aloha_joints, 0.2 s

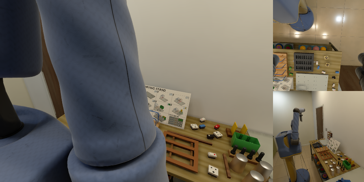R joints 170 -15 -114 71 76 94 -127, 274 393 743, 0 0 -100, 0 100 0, 152, tips 0 -91 177, 15 89 178, -15 89 178. Torso joints 691. Base. Camera -19 -268 738, 82 34 -45, 39 -92 2
[2.962, -0.264, -1.985, 1.245, 1.324, 1.632, -2.218, 1.00, 0.000, -0.091, 0.177, 0.015, 0.089, 0.178, -0.015, 0.089, 0.178, 0.691, 0.000, 0.000, 0.000]

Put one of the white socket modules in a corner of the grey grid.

[2.965, -0.248, -2.031, 1.262, 1.369, 1.620, -2.219, 0.89, 0.000, -0.080, 0.177, 0.015, 0.078, 0.178, -0.015, 0.078, 0.178, 0.691, 0.000, 0.000, 0.001]
